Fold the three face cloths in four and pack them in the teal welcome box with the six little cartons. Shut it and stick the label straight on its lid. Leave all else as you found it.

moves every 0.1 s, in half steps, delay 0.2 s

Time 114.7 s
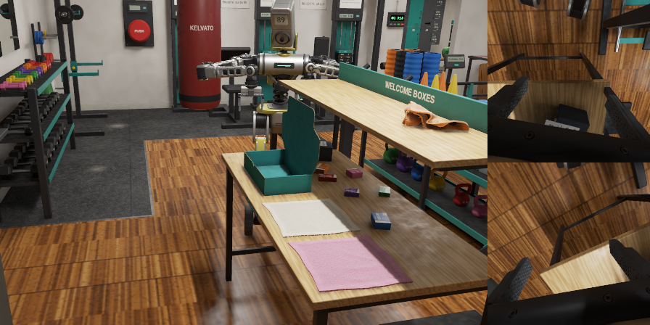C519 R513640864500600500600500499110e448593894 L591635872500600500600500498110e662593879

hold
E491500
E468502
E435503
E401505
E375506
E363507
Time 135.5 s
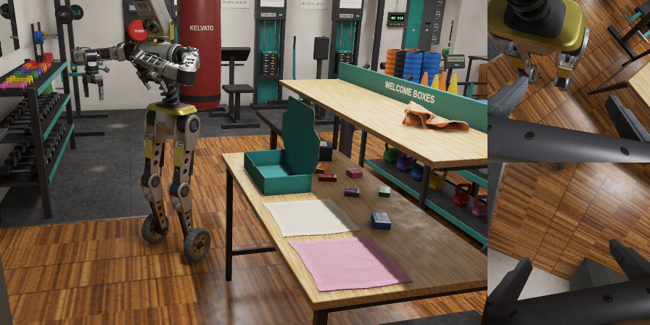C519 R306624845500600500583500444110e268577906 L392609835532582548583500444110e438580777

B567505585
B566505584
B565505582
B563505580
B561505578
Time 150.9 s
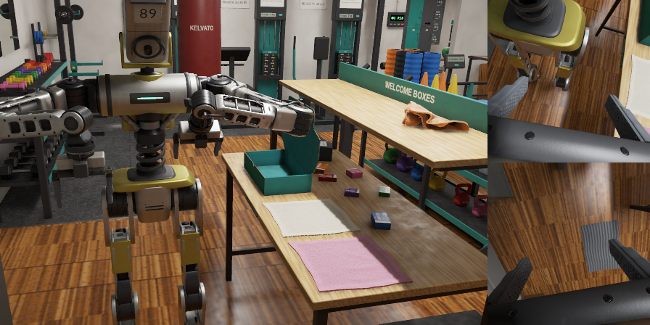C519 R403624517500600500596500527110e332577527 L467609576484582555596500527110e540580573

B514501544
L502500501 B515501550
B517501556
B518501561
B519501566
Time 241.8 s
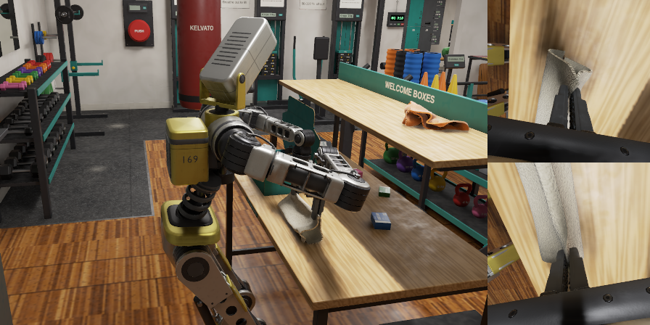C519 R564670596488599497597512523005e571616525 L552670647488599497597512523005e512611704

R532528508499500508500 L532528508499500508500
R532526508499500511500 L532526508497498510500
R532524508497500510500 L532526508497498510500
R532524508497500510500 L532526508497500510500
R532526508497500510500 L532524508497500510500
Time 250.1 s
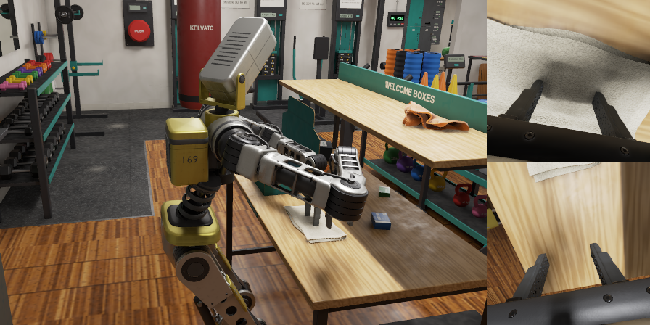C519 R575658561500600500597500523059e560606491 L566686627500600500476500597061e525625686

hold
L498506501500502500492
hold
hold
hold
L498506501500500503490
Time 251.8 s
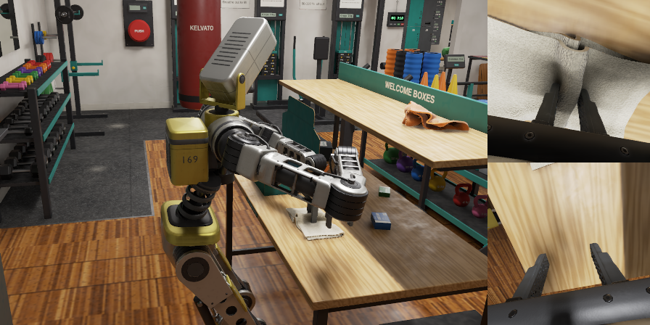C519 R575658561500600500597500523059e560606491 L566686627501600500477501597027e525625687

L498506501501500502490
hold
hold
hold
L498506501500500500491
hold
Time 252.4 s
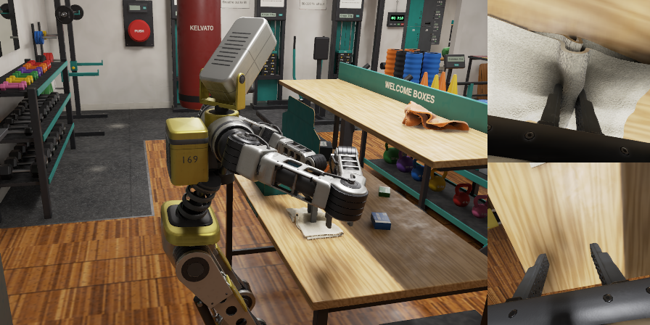C519 R575658561500600500597500523059e560606491 L566686627500600500477500597019e525625686

hold
hold
L498506501500500503493
hold
L500506503500500500494
L500506503500502500494
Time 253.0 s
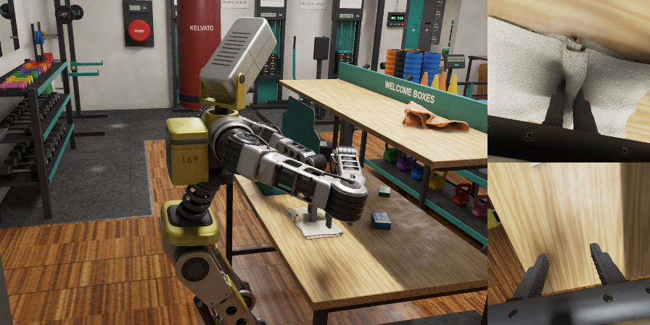C519 R575658561500600500597500523059e560606491 L566686627500600500476500597013e525625686

L500506503500500500494
hold
hold
L500494503
L500478503
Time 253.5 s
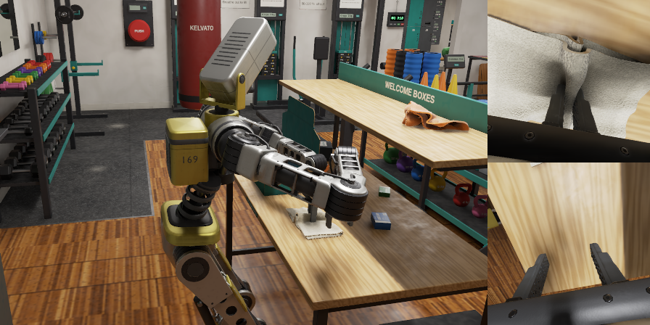C519 R575658561500600500597500523059e560606491 L566686627500600500477500597013e525625686

L500462503
L498450501
L500446503
L498446504
L499446506
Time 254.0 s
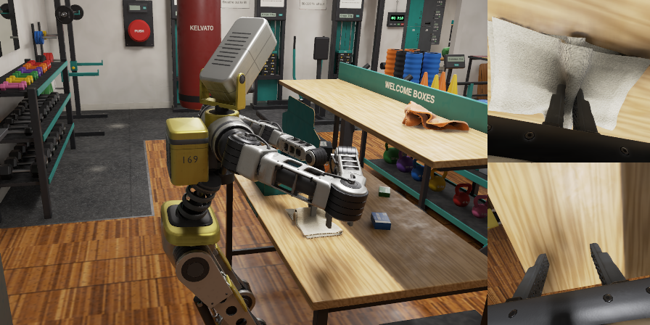C519 R575658561500600500597500523059e560606491 L566679627500600500476500597012e526622688

L498446504
L499444508e504466512
L497444515e501466514
L494442525
L491442533
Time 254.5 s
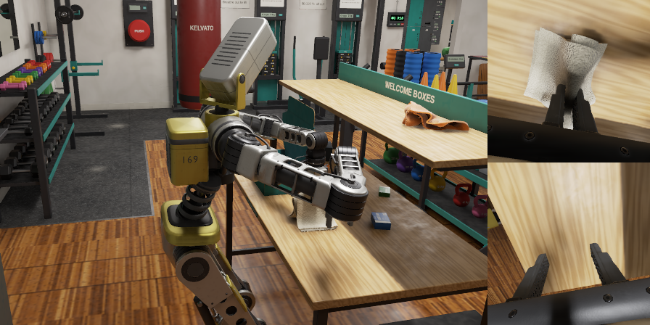C519 R575658561500600500597500523059e560606491 L565664629500600500477500597012e527615690

L490442542
L491446546
L490450549
L489456550e469464532
L487462554e463458534
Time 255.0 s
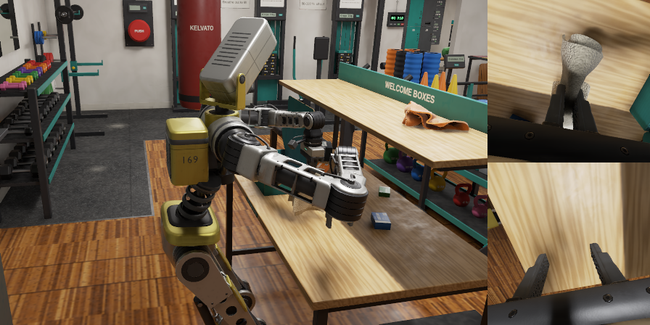C519 R575658561500600500597500523059e560606491 L563649638500600500477500597012e523608697

L486466560e456466535
L484468567e451478534
L483470572e447484532
L483474578e444486529
L484476579e440486527
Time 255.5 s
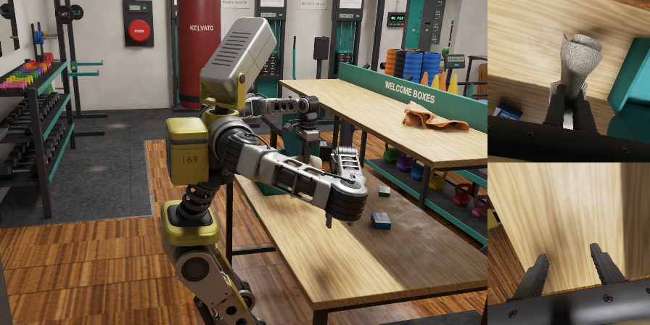C519 R575658561500600500597500523059e560606491 L560639653500600500477500597012e512599706

L486484565
L489490547
L496498524
L499498508
hold
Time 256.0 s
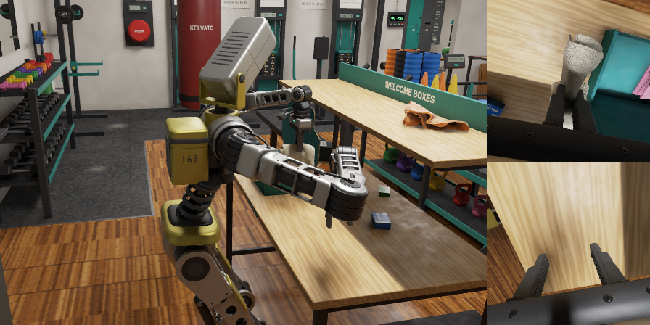C519 R575658561500600500597500523059e560605491 L555634671500600500477500597012e499597712

hold
hold
hold
hold
hold
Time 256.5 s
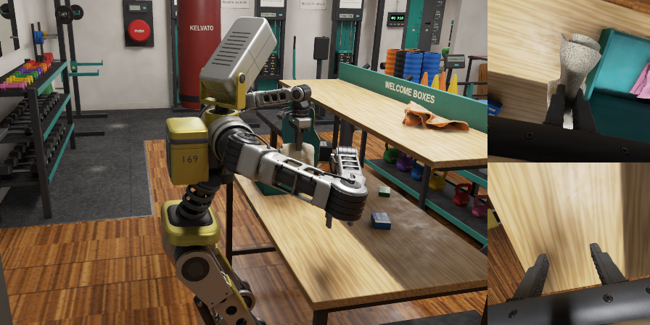C519 R575658561500600500597500523059e560605491 L555633672500600500477500597012e498596712

hold
hold
hold
hold
hold
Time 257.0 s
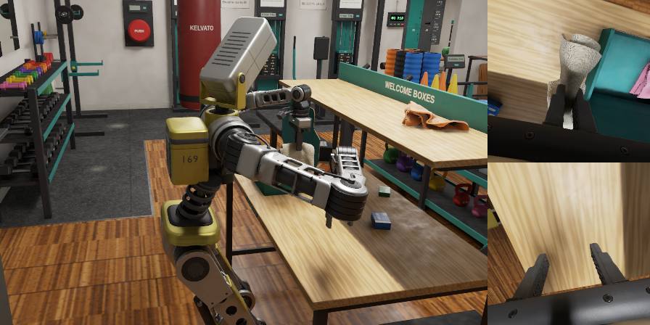C519 R575658561500600500597500523059e560605491 L555633672500600500477500597012e498596712

hold
L496500524501500502500
L490500549504500502500
L484498569506500501500
L481498582506500501500
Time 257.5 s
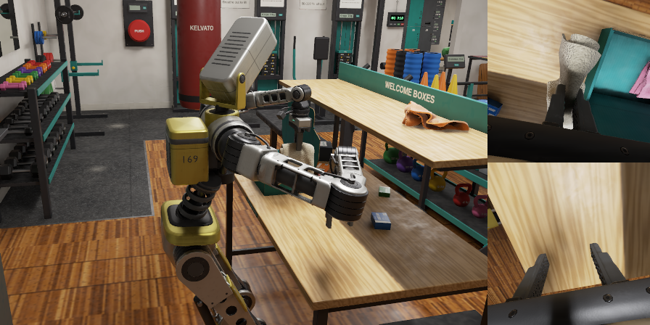C519 R575658561500600500597500523059e560605491 L555633674500600500477500597012e497596713

L479498589507500502500
L480500590510500503500
L480500590510500503500
L480498590508500501500
L480498587508500501500
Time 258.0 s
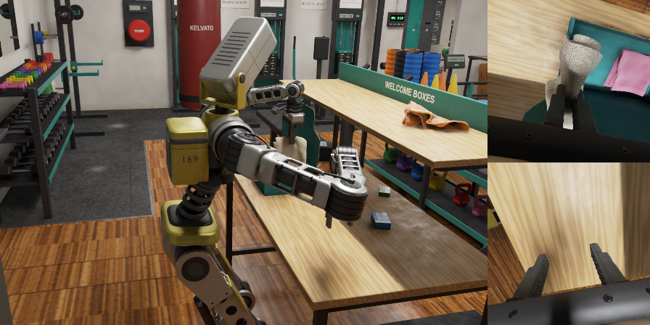C519 R575658561500600500597500523059e560605491 L550633695498600506477494597012e485595715

L480498587508500501500
L480500587508500501500
L479500586507500502500
L479500586508500504500
L480500587510500503500
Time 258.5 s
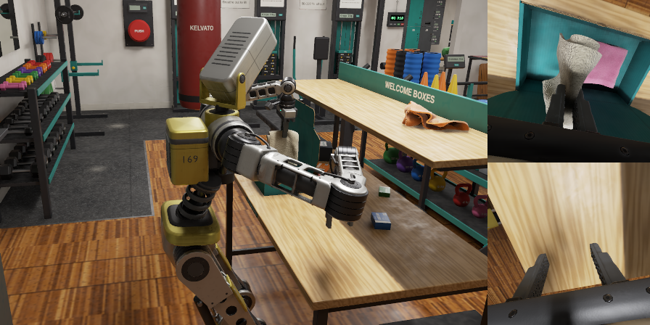C519 R575658561500600500597500523059e560605491 L545633719497599512477487597012e476594716

L480500593508500501500
L477500600508500501500
L475500607508498501500
L476502608508500501500
L475502607508500501500
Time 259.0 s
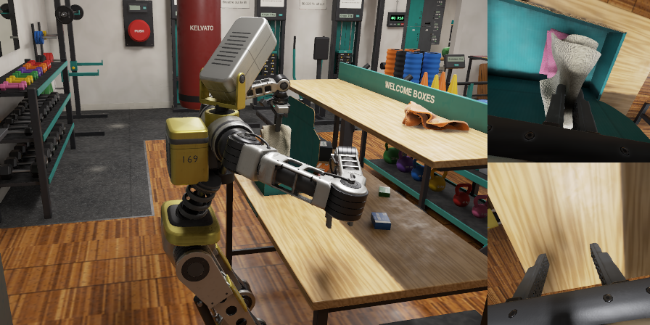C519 R575658561500600500597500523059e560605491 L539633744495598518478481596012e473594716

Re501500502 L477502603508500501500e526494500
L479502596508500501500
L482502586510500503500
L487504570510500503500
L490506552508500501500
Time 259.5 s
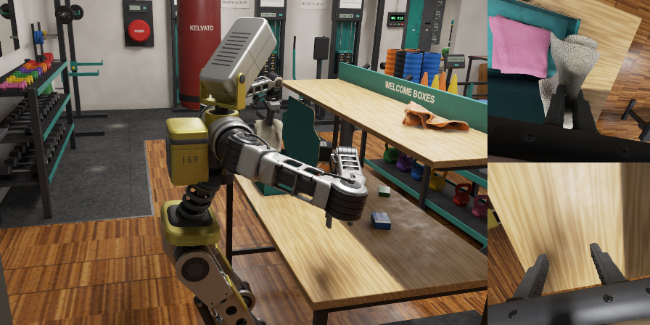C519 R575658561500600500597500523059e560605491 L533634771494597524477475594012e479594716

L495508532506500501500
L498514514506500501500
L502526503
L502538499
L502542496
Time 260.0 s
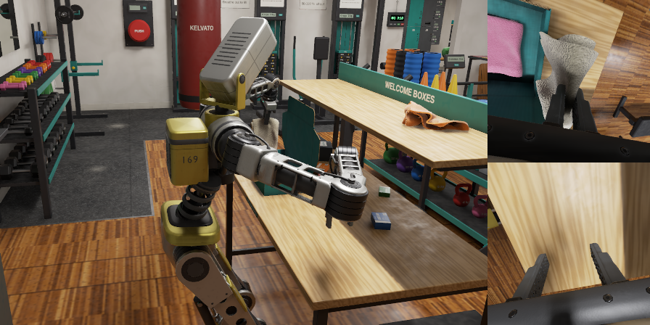C519 R575658561500600500597500523059e560605491 L530636783493595529478470593012e485594715

L502538493
L503530485
L505522478497500500500
L508516465
L512514457
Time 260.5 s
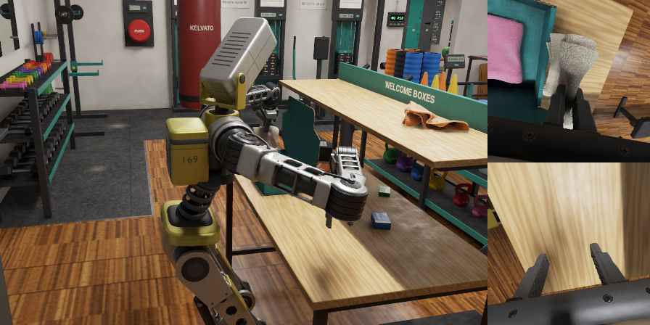C519 R575658561500600500597500523059e560605491 L530646782493595530478469593012e482597716

L511514450499500498500
L512514447497500500500
L512514447497500500500
L513516452497500500500
L510520458497500500500
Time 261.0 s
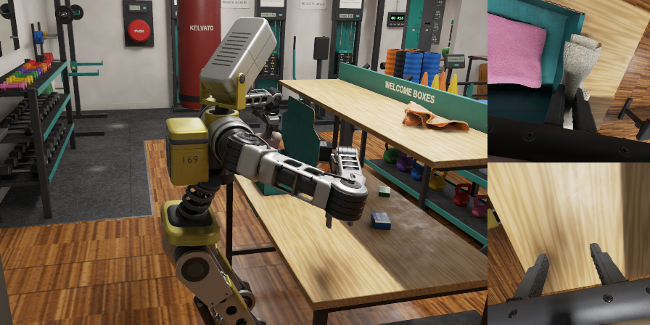C519 R575658561500600500597500523059e560605491 L533650770493596528478471593012e476597716

L508524465497500500500
L508528468
L506528469
L506530469497500500500
L508532471
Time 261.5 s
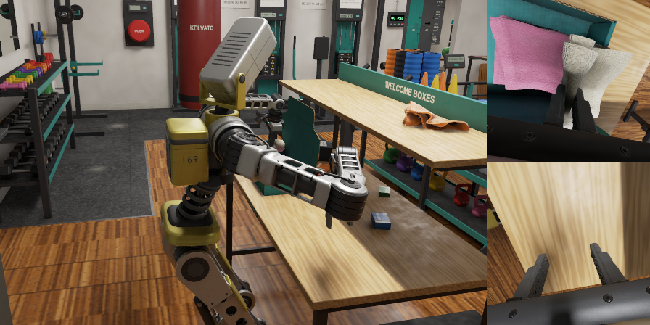C519 R575658561500600500597500523059e560605491 L536656759494596526478473594012e473598716

L509532473
L507530474
L506530472
L507530474
L506530475
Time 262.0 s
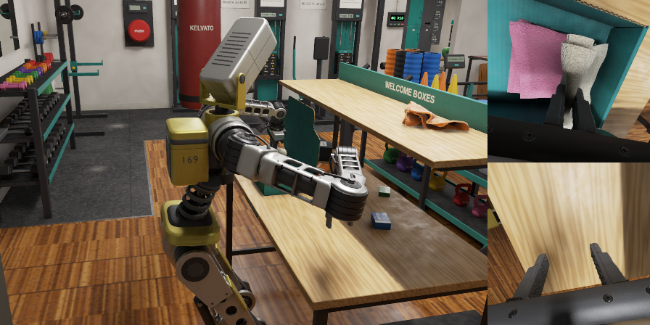C519 R575658561500600500597500523059e560605491 L538664752494597525478474594012e473599716

L504530476
L507528477499500498500
L507528477
L506528475
L505528478e510502500
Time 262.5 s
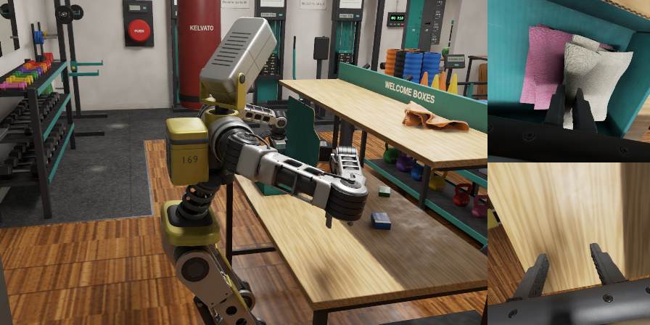C519 R575658561500600500597500523059e560605491 L539672745494597525478474594012e474601716

L503522482
L504514489
L501508494
L500504497
hold
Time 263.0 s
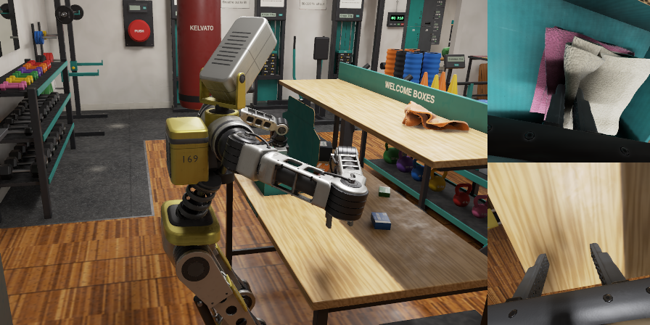C519 R575658561500600500597500523059e560605491 L540678740494597525477474594012e476602716

hold
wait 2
L501502494
L503502490
L503502488
L504502486500500500510
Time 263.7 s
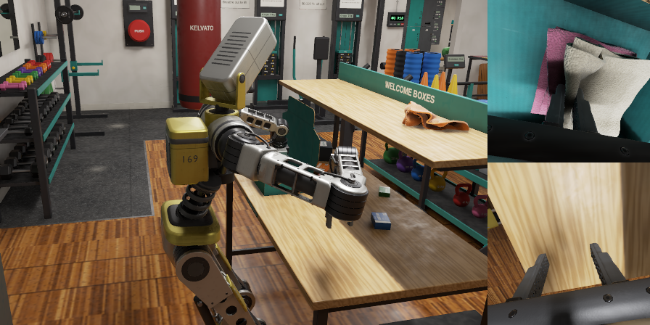C519 R575658561500600500597500523059e560605491 L540679739494597525478474594012e476602716

L504500486500500500508
L504500489498500501524
L502498493
L502496493500500500519
L501494492
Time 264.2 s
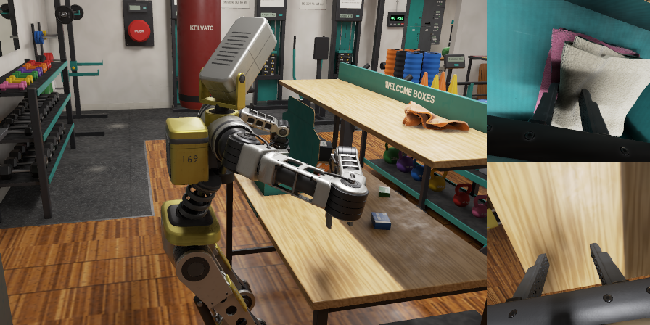C519 R575658561500600500597500523059e560605491 L541679736494597525478474594036e477603715

L501492492499500498504
L501482489496500498500
L500470484492500499505
L501458482490500497500
L499448483490500497500
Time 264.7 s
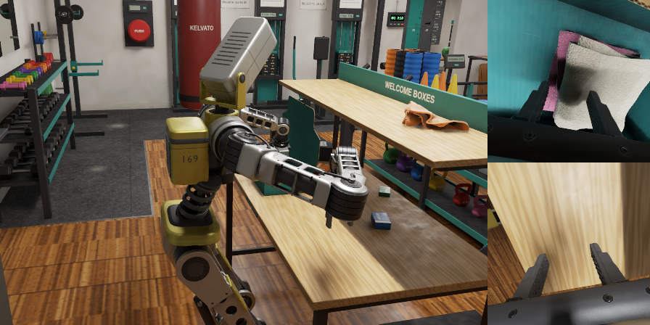C519 R575658561500600500597500523059e560605491 L542676733495597523478476595059e476602716

L497444480489500499500
L492444481488500497500
L481444479486500496500
L467440478485500497500
L456436477485500497500
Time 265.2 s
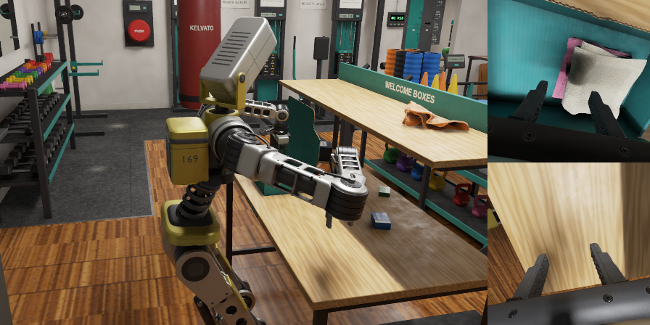C519 R575658561500600500597500523059e560605491 L541662728497599513477487596059e471598716

L451436477486500498500
L457448481489500499500
L466464486492500499500
L482480494
hold
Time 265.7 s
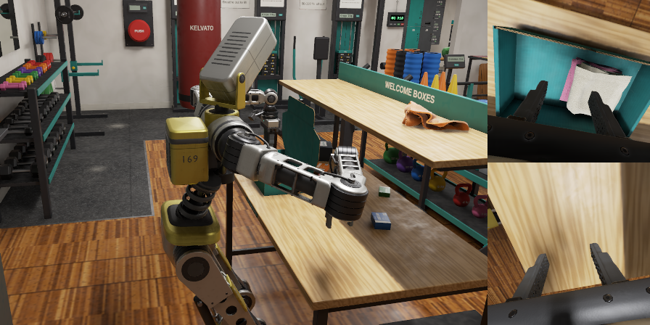C519 R575658561500600500597500523059e560605491 L529646723500600501477499597059e459591714

hold
L500502500
E498498
E481487
E452467
E418444
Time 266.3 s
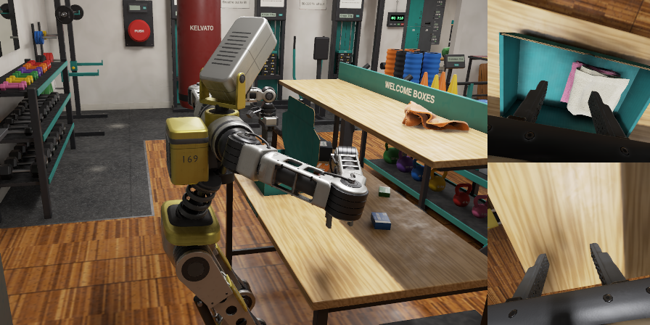C519 R575658561500600500597500523059e560605491 L528645722500600500477500597059e456590714

E393427
E385421
E397429
E427450
hold
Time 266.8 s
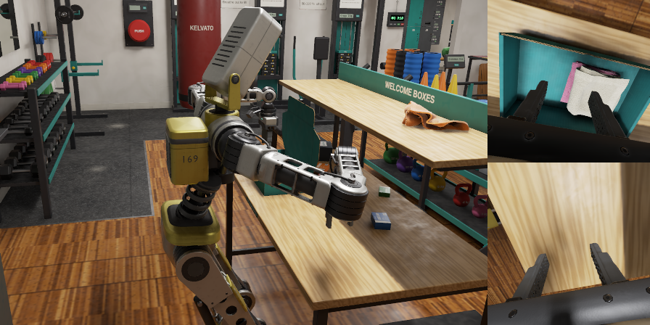C519 R575658561500600500597500523059e560605491 L528645722500600500477500597059e456590714

hold
hold
hold
hold
hold
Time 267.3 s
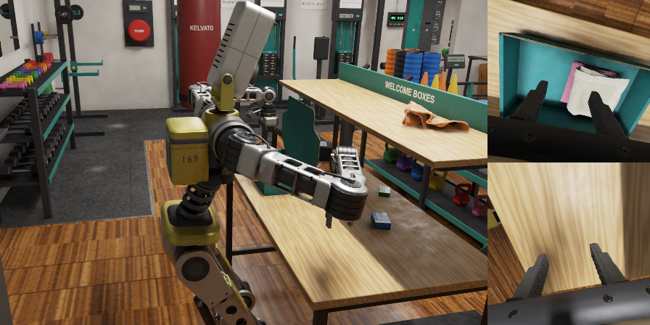C519 R575658561500600500597500523059e560605491 L528645722500600500477500597059e456590714

hold
R500496500 L500496500
R500484500e500486500 L500484500e498490500
R500468500e500470500 L500466500e498474500
R500454500e502458500 L500454500e500462500
R500452500e502460500 L500454500e500462500
R500462500e500466500 L500462500e500468500
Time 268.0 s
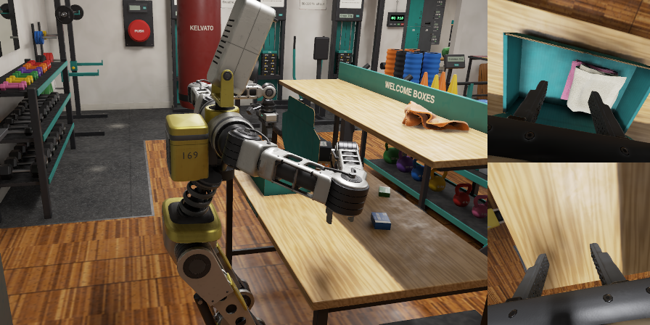C519 R575653561500600500597500523059e560602491 L528640722500600500477500597059e456588714

R500468500e500468502 L500466500e498468500
R500466500e500466502 L500466500e498464500
R500462500e500462500 L500462500e498460500
R500462500e500462500 L500462500e500460500
R500462500e500462500 L500464500e498462500
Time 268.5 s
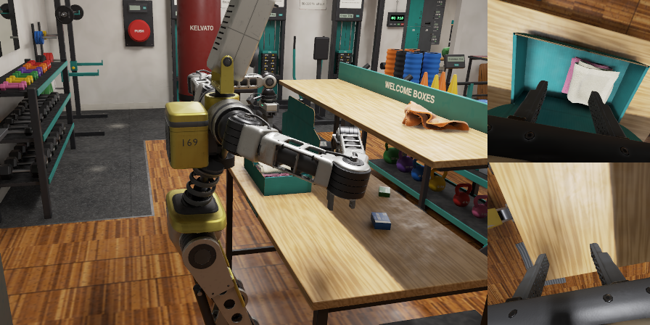C519 R575642561500600500597500523059e560590491 L528628722500600500477500597059e456576714

R500464500e500462500 L500464500e498464500
R500470500e500464500 L500468500e498464500
R500482500e500474500 L500482500e498468500
hold
hold
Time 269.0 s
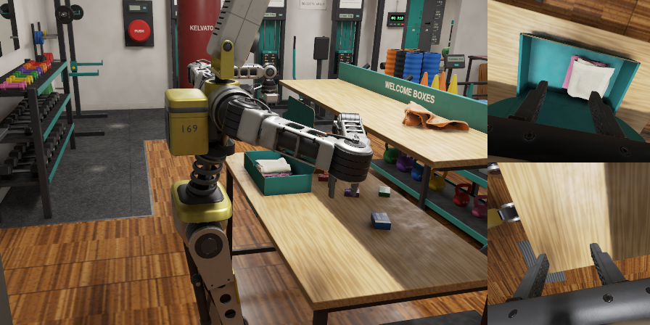C519 R575633561500600500597500523059e560582491 L528620722500600500477500597059e456568714

R500500500
hold
hold
R500490500500504498500
R500478502503512495496
R501464506506520491500
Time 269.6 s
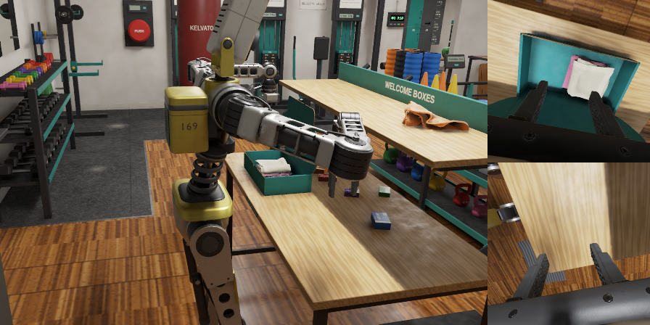C519 R575633561500600500597500523059e560581491 L528620722500600500477500597059e456566714

R502454509509526490500
R502448509509530488500
R502448511509530488495
R503450515509530488500
R502452517511530488500
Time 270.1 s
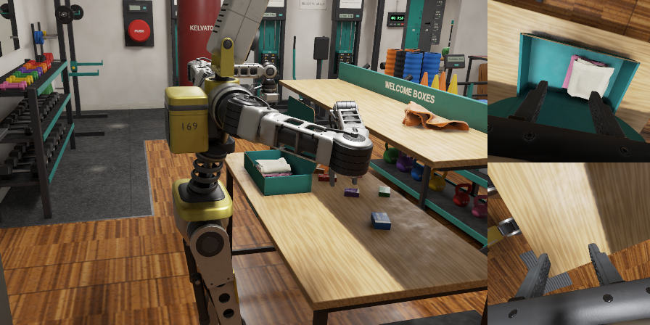C519 R575624563508600505600491504055e560577489 L528620722500600500477500597059e456566714

R504452517511530488500
R504454517509530488495
R504454519509530488500
R504454519509530488500
R506456520510530486500
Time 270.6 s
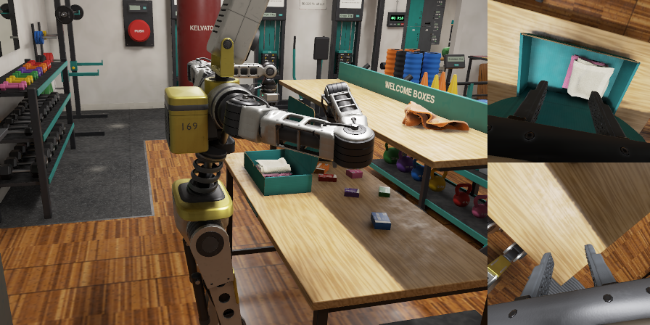C519 R576611567522597510595481475045e562573491 L528620722500600500477500597059e456566714

R504458519510530486495
R503458521511530488500e514470526
R505458522511530488497e512456526 Le498498501
R507460522511528488500e510458525
R508462527515526487500e507464520
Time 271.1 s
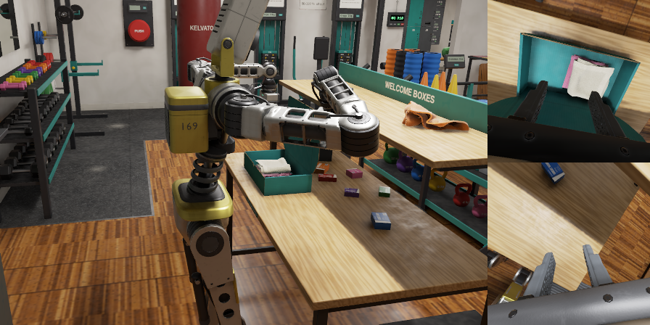C519 R577599572536593511581474448040e566567498 L528620722500600500477500597059e456566714

R516458528520524486500e505470522
R523456532520524486495e507474520
R530456536520522486500
R536458539520522486497
R540460538522524487500
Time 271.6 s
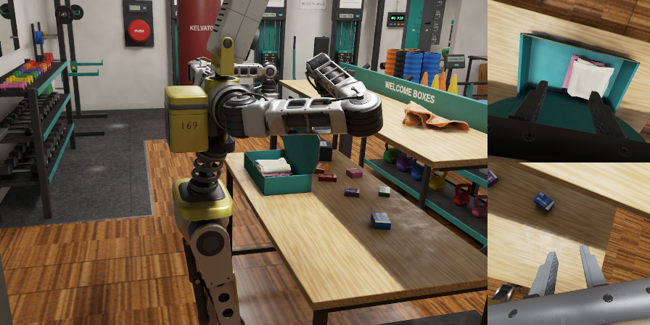C519 R581588580550586513563475426032e568558504 L528620722500600500477500597059e456566714

R544464539522524487500
R548470540520524486500
R550478539520522486497
R553486537519520488500
R555494536517516490500
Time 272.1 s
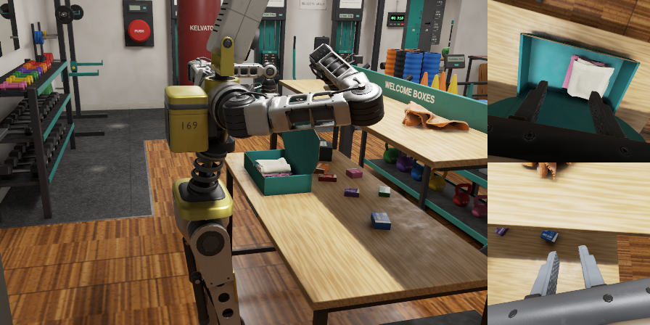C519 R592578590563576516542484411029e571554513 L528620722500600500477500597059e456566714

R561500537513512489500
R567504537511508490500
R576508537513508491500
R582514536513508491500
R575516532510506492500
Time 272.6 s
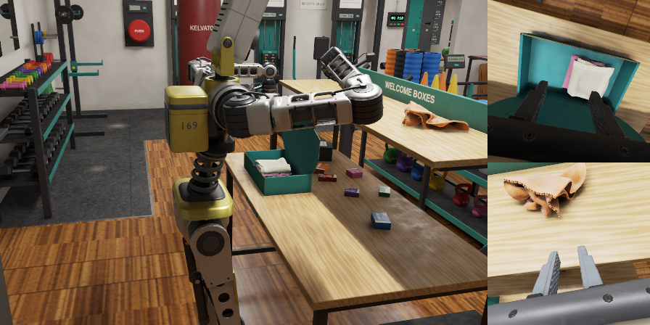C519 R608576600572567517528494404026e573556521 L528620722500600500477500597059e456566714

R558514524505504495500
R534508514503502497500
R513504505
hold
hold
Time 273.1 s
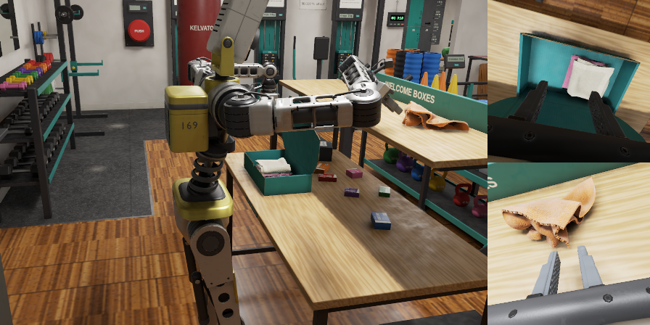C519 R624579607577562517522499403026e574560528 L528620722500600500477500597059e456566714

R502502500
R508514502
R514530503500500500496
R520540503
R524542504
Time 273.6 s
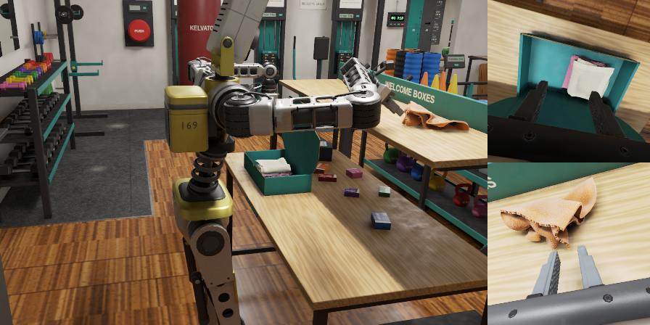C519 R626582608577562517523499403026e575561528 L528620722500600500477500597059e456566714

R524534504
R523524506
R521514505
R518508504
R516504504
